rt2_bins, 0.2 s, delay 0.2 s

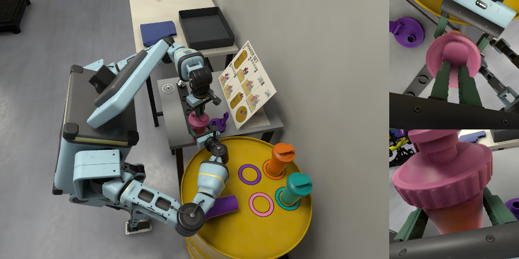R 467 -1 133, -23 95 -22, 97 24 -1, 74. L 469 -5 237, 0 -1 -100, -90 -44 0, 14. Base. Camera 289 -697 1078, 13 58 -80, 98 -21 1

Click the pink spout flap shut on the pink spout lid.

0 128 128 128 128 128 128 107 127 156 136 128 129 148 129 128 128 128
